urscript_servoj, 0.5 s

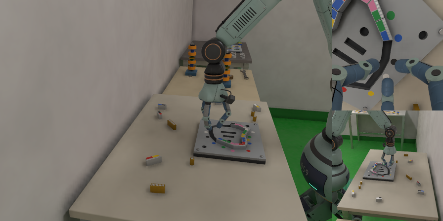R joints 15 12 118 8 43 -14, 371 -90 68, -3 5 -100, 99 -11 -3, 25, tips 0 -22 146, 17 10 146, -17 10 146. Torso joints 231. Base. Camera 574 731 484, -5 -91 -40, -100 5 0
servoj([0.2597, 0.2128, 2.0608, 0.1310, 0.7497, -0.2394])
rq_move(210)
set_thumb([0.000, -0.022, 0.146])
set_index([0.017, 0.010, 0.146])
set_middle([-0.017, 0.010, 0.146])
set_torso([0.231])
set_base([0.000, 0.000, 0.0000])

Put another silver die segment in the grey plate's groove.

servoj([0.4568, 0.3922, 1.7599, 0.1414, 0.8470, 0.5115])
rq_move(203)
set_thumb([0.000, -0.023, 0.147])
set_index([0.019, 0.012, 0.147])
set_middle([-0.019, 0.011, 0.147])
set_base([0.000, 0.000, 0.0001])
